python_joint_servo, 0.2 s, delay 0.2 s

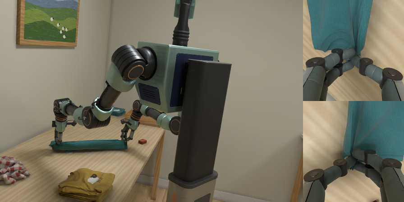R joints 10 -3 89 7 -84 9, 537 -181 64, 26 17 -95, 96 -17 23, 0, tips 0 -6 143, 12 6 145, -12 7 145. L joints 33 -3 58 4 -71 -19, 663 183 72, 32 -12 -94, -88 32 -35, 0, tips 0 5 142, 12 -5 145, -12 -6 145. Torso joints 824. Base. Camera -707 887 646, 69 -70 -19, -69 -72 12
right.servo_j([0.182, -0.051, 1.561, 0.117, -1.474, 0.153])
right.gripper.move(0.000)
right.move_thumb(0.000, -0.006, 0.143)
right.move_index(0.012, 0.006, 0.145)
right.move_middle(-0.012, 0.007, 0.145)
left.servo_j([0.572, -0.051, 1.008, 0.073, -1.245, -0.337])
left.gripper.move(0.000)
left.move_thumb(0.000, 0.005, 0.142)
left.move_index(0.012, -0.005, 0.145)
left.move_middle(-0.012, -0.006, 0.145)
torso.move(0.824)
base.move(0.000, 0.000, 0.000)

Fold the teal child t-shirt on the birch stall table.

right.servo_j([0.165, -0.046, 1.551, 0.136, -1.452, 0.154])
right.move_thumb(0.000, 0.012, 0.132)
right.move_index(0.012, -0.008, 0.137)
right.move_middle(-0.012, -0.009, 0.137)
left.servo_j([0.560, -0.049, 0.996, 0.067, -1.232, -0.339])
left.move_thumb(0.000, -0.013, 0.131)
left.move_index(0.012, 0.009, 0.137)
left.move_middle(-0.012, 0.010, 0.137)
